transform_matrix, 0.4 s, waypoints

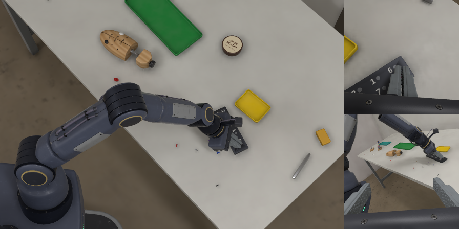R 465 -65 279, -18 94 -28, 96 10 -25, 110. L 617 383 38, 57 -6 -82, -10 -100 0, 2. Camera 511 -207 1767, -6 36 -93, 99 11 -2
right matrix: 0.209 0.962 -0.176 0.465 0.316 0.104 0.943 -0.065 0.926 -0.252 -0.282 0.279; gripper: 0.110
left matrix: 0.818 -0.097 0.567 0.617 -0.078 -0.995 -0.057 0.383 0.570 0.003 -0.822 0.038; gripper: 0.002

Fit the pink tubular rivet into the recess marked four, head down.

right matrix: 0.208 0.962 -0.176 0.465 0.316 0.104 0.943 -0.065 0.926 -0.251 -0.282 0.279
left matrix: 0.818 -0.098 0.567 0.617 -0.079 -0.995 -0.059 0.382 0.570 0.003 -0.821 0.032; gripper: 0.003
